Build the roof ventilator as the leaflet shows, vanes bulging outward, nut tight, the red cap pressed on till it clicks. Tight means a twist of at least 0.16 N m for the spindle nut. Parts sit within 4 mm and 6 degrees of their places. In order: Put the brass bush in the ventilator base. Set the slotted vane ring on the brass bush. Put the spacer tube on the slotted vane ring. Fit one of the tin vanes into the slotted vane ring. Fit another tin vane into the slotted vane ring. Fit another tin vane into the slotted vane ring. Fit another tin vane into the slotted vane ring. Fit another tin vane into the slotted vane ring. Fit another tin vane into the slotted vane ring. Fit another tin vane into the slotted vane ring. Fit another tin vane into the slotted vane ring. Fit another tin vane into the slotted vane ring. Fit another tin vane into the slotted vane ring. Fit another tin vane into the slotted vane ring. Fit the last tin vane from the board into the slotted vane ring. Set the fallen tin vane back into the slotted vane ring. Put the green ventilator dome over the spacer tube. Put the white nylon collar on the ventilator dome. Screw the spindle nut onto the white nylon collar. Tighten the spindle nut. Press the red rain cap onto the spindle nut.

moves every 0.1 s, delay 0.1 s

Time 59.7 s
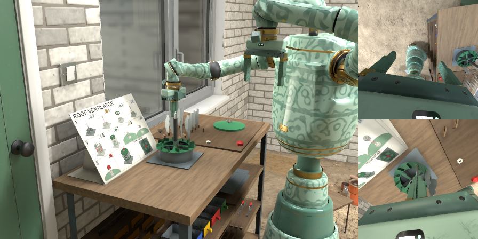C516 R491609639500600500574500567001e541564692 L563548519500600500431500572110e625509486

R501505501
R501505500
R501505500
R500505500
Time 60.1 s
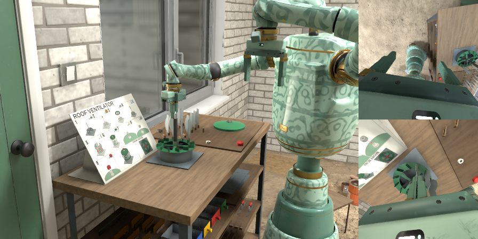C516 R492612639500600500575500567001e541566692 L563548519500600500431500572110e625509486

R500505501
R501505500
R501505500
R501505500
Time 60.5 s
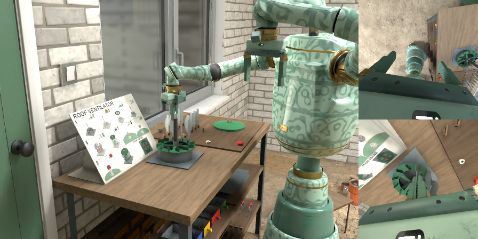C516 R492614639500600500575500567001e541567692 L563548519500600500431500572110e625509486

R500505500
R500504501
hold
hold
